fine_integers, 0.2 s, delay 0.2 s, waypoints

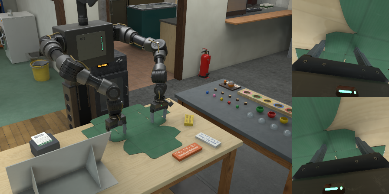R 574 -147 20, 0 5 -100, -10 -99 -5, 92. L 602 159 22, 0 -5 -100, -9 -99 5, 92. Base. Camera 1659 -912 916, -66 60 -44, 67 74 0
57361,-14739,2046,-30869,1473,38,9173,60187,15919,2173,30875,-1399,-13,9178,0,0,0

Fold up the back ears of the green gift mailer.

57293,-13327,6046,-28732,1394,-185,8786,60255,14507,6173,28676,-1288,-166,8776,4,0,-2
